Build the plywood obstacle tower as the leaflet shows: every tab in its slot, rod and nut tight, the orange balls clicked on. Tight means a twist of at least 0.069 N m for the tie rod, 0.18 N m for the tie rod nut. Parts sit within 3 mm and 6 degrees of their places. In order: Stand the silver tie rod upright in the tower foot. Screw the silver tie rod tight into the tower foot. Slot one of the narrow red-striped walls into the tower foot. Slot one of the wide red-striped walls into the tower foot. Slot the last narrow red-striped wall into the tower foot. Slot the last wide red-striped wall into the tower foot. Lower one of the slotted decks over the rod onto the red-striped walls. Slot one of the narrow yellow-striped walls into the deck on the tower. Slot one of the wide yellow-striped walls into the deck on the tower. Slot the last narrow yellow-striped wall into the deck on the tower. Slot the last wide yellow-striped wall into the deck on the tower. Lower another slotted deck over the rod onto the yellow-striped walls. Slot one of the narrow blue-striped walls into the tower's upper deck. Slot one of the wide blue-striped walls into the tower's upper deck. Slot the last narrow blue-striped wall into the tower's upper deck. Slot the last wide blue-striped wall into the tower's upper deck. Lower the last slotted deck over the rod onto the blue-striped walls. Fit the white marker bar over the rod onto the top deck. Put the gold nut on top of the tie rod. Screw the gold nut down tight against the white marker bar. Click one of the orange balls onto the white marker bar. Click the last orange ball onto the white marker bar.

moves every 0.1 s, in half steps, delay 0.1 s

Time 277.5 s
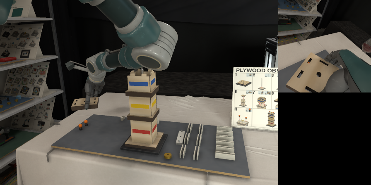C516 R443573485476597502479493597096t523483621i521597625m503596624r487595622l472611597e508511395

R556408503499462502500
R558408503500462500500
R556408501500462500500
R556408501500462500500
R556408501500462502500
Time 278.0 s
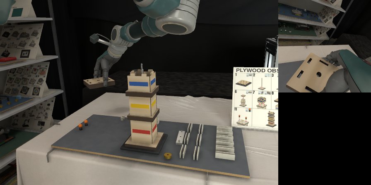C516 R460548485477597493445493583096t523483621i521597625m503596624r486595622l472611597e524489397

R558410501500462502500
R559414498499462502500
R562422492498462500500
R564434485500462500500
R570448475500462500500e505472505
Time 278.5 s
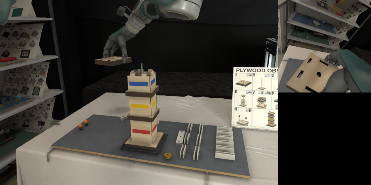C516 R477528484479597486420492560096t523483621i521597625m503596624r486595622l472611597e526481398

R576462466500462500500e507474503
R582478454500464500500e510482498
R580496448498464500500
R566518456498470500500
R546534469498480500500
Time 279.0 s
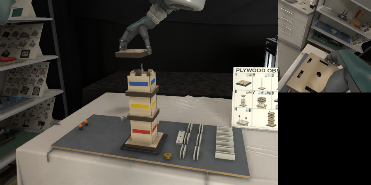C516 R496523474484597481406491534096t523483621i521597625m503596624r487595622l472611597e529478397

R523530482500490498500
R506512492500496498500
hold
hold
hold
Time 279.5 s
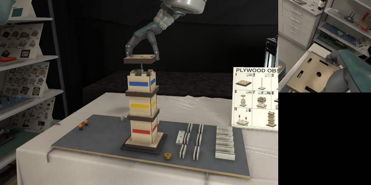C516 R500528471485597480404491528096t523483621i521597625m503596624r486595622l472611597e528479396

hold
R495498497
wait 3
R496504499
R495512497
R495522497
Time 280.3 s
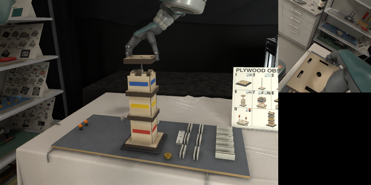C516 R500529471485597480404491528096t523483621i521597625m503596624r486595622l472611597e528480396

R498526499
R498524499
R498522499
R495518497
R496516499
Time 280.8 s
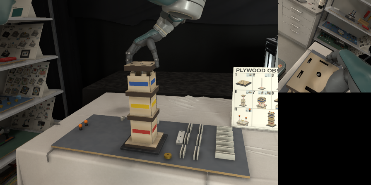C516 R500536471485597479404491528096t523483621i521597625m503596624r486595622l472611597e527482396

R498512499
R498508499
R497506497
R495506497
R496508499
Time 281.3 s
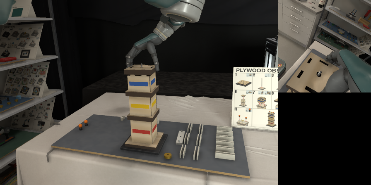C516 R500539471485597480404491528096t523483621i521597625m503596624r486595622l472611597e526484397

R498510499
R498506499
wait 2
R497502497t497508502i501492501m500493500r501493500
Rt500499500i500499500m500499500r500499500
Rt500499499i500501500m500501500r500501500l500501499
Rt499499499i500501500m500501500r500501500l500502498
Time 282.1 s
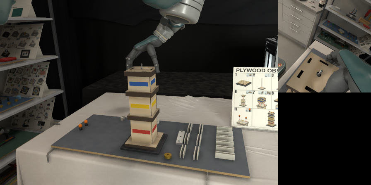C516 R500540471485597480404491528096t523481620i521598625m503597624r487596622l472611597e526485397

Rt499500499i500502500m500502500r500502500l500503498
R498500499t500499499i500502500m500503500r500503500l500503497
Rt497494496i500511498m500513499r500511499l500506494
Rt492489492i500516493m501518494r500520494l499506494
Rt492490492i500513493r501517494l499506494
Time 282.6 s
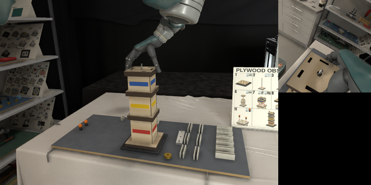C516 R500541471485597480404491528096t522475617i521607623m503606624r487604621l472615594e526485397

Rt495497497i500508495m501507496
Rt499503502l500501499
R498496499t500506504i500501499l500499500
R498494499t500506504l501498501
R498492499t500504503l501497503
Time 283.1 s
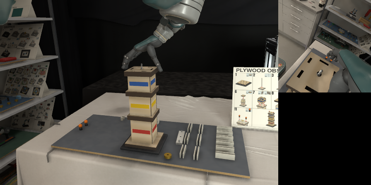C516 R500541471485597480404491528096t516473615i521617618m504617619r488618616l471618591e526485397

R498480499t501503502l500497503e503486505
R499456502l500497503
R503444520t499501500
R509446545
R507462548t499500500
